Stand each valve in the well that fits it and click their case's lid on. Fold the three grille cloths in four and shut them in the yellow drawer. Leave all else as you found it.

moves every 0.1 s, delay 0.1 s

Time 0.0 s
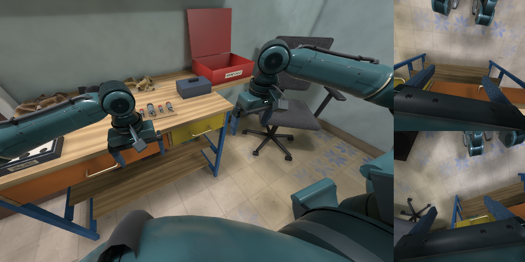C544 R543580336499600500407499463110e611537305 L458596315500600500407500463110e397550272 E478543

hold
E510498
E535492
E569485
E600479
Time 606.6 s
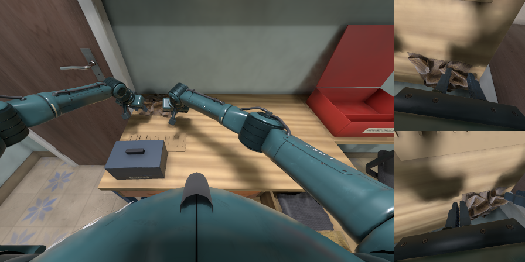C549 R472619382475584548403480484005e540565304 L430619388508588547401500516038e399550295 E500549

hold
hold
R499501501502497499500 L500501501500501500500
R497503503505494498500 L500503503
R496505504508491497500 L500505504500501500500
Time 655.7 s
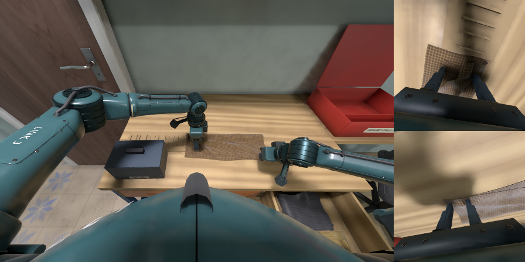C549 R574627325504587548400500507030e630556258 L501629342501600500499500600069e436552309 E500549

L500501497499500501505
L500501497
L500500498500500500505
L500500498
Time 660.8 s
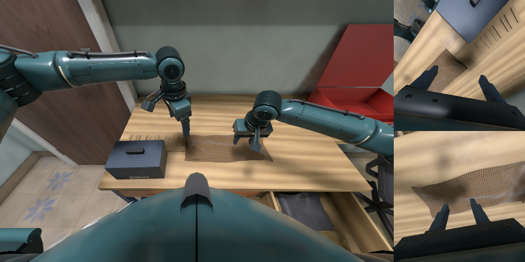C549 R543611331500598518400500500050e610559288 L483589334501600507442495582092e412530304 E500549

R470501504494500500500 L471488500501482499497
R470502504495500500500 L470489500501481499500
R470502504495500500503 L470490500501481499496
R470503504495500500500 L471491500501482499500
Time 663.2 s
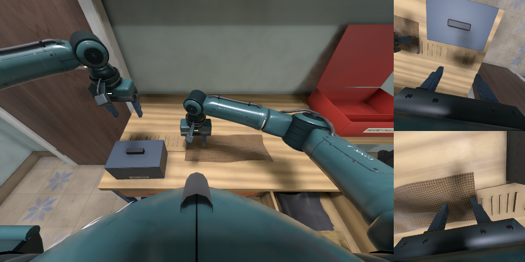C549 R501622336500600500400500499053e569566305 L442584339500599510400500499073e385530283 E500549

R498507499
R498508499
R498508498
R498508498
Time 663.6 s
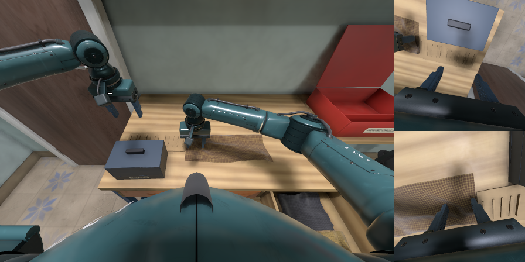C549 R500625335500600500400501499053e568568305 L442584339500599510400500499073e385530283 E500549

R499508500
R500508500
R500507500
R499507500
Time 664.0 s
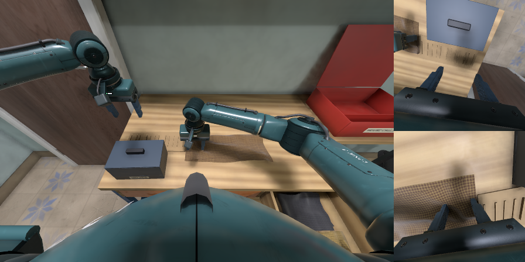C549 R500629335500600500400500499053e568569304 L442584339500599510400500499073e385530283 E500549

hold
hold
R500504500500500500500
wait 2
R501504499500500500497
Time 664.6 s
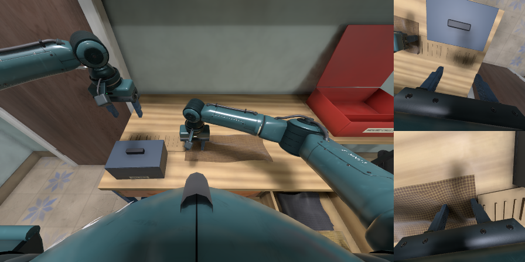C549 R500629335500600501400500499052e568570304 L441584339500599510400500499073e385530283 E500549

R502504499500500500493
R503504500
R503504500499500499496
R504504500
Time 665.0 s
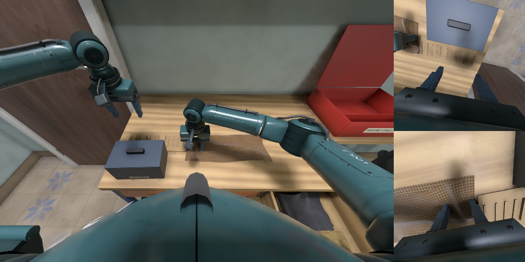C549 R500629335499600501400499499042e568570304 L442584339500599510400500499073e385530283 E500549

R504504500500500499496
R504504500
R504504500500500499496
hold
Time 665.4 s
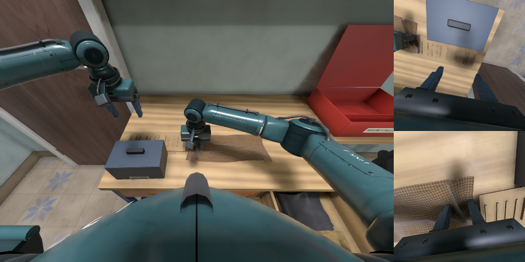C549 R501629335500600501400500499035e569570304 L442584339500599510400500499073e385530283 E500549

R504504500499501500496
hold
R504504499500500499496
R504504499
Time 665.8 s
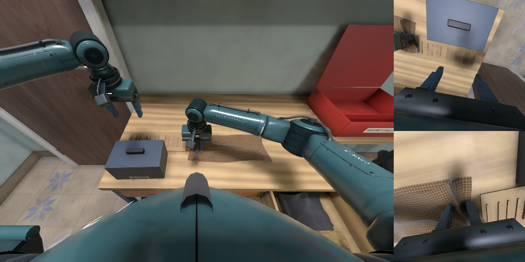C549 R502629335500600501400500499027e570570304 L442584339500599510400500499073e385530283 E500549

R504504500500500499495
R504504500
R504504500499500500496
hold
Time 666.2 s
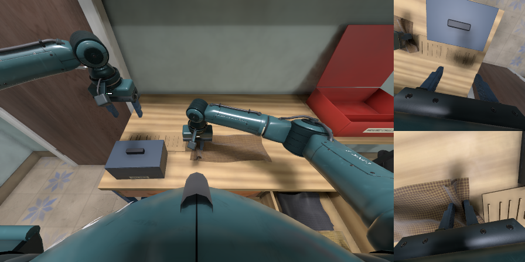C549 R503629335500600501400500499019e571570304 L442584339500599510400500499073e385530283 E500549

R503504499500500499495
R504504499
R504504500500500499496
R504504500
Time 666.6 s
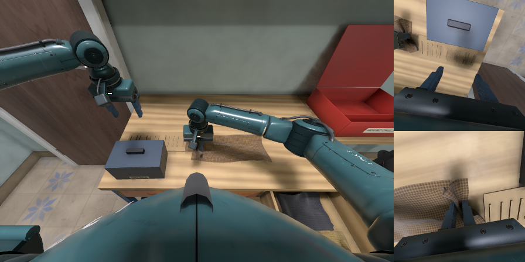C549 R503629335500600501400500499013e571570304 L442584339500599510400500499073e385530283 E500549

R504504500499500500496
R505504500
R504504500500501499497
R504504500500501499500
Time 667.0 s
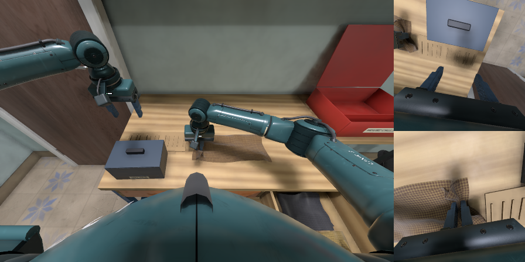C549 R504629335500600501400500499005e572570303 L442584339500599510400500499073e385530283 E500549

R503504499
R503504499
R503504500
R503504500
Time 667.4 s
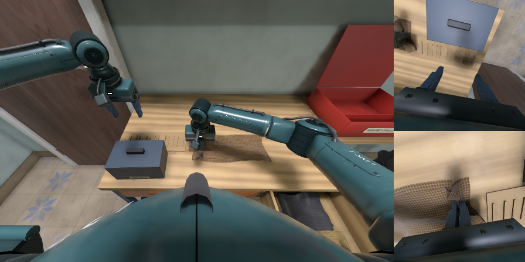C549 R505629335499600501400499499005e573570303 L442584339500599510400500499073e385530283 E500549

hold
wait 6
R502502499
R502499499
R502496500
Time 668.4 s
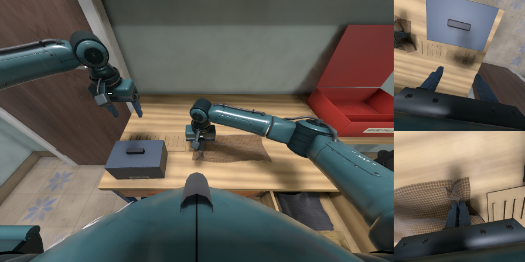C549 R505628335500600501400500500004e573570303 L442584339500599510400500499073e385530283 E500549

R501491500
R501488500e502492503
R501487500e502492503
R501487500e502492503
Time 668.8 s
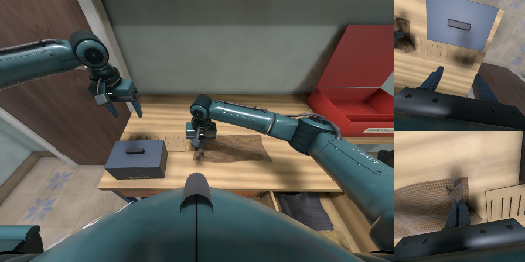C549 R506624335500600501400500500004e574567304 L442584339500599510400500499073e385530283 E500549

R501486500
R503487500
R504487501
R504487501
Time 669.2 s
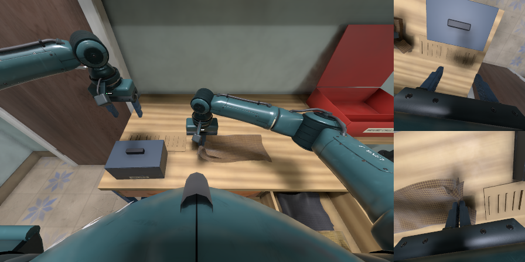C549 R507618335500600500400500500004e575564305 L442584339500599510400500499073e385530283 E500549

R504487500
R504488500
R503490501
R502492500
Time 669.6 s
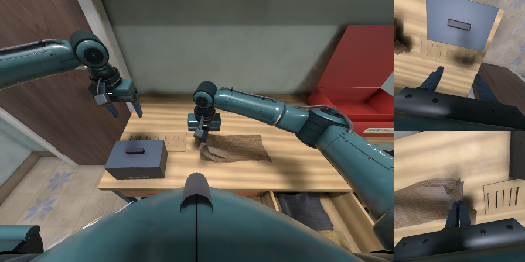C549 R508613335500600500400500500004e577562305 L442584339500599510400500499073e385530283 E500549

R502495500
hold
R500499500
hold
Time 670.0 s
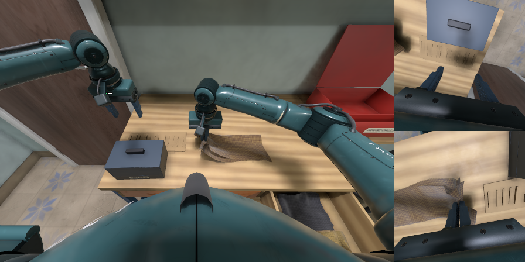C549 R509611335500600500400500500004e577562305 L442584339500599510400500499073e385530283 E500549

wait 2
R501500500
R502499500500500501500
R504497500500500502500
R507495500500500504500
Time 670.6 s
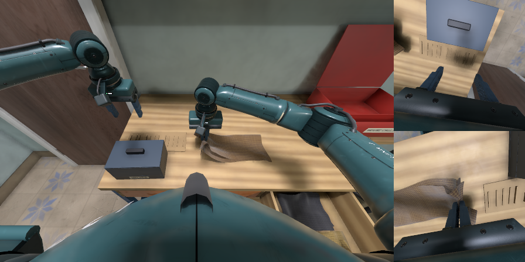C549 R509611335499600500400499500004e579562305 L442584339500599510400500499073e385530283 E500549

R510493500500500506500
R512492500500500507500
R513491500500500507500
R514490500499500507500
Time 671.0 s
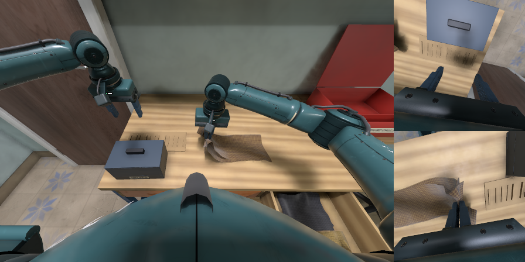C549 R514608335490600501400490500004e587562302 L442584339500599510400500499073e385530283 E500549

R515491500499500508500
R515493500500500508500
R516495500500500507500
R516496500500500507500
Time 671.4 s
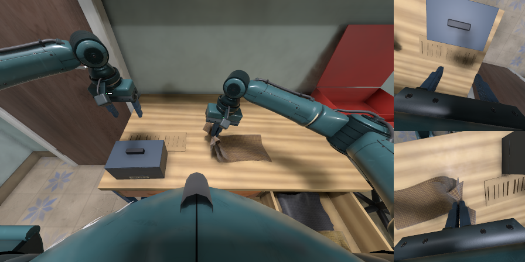C549 R520604335479598501402479500004e597562297 L442584339500599510400500499073e385530283 E500549

R516498500500500507500
R517499500500500506500
R517498501499500506500
R517499500499499507500
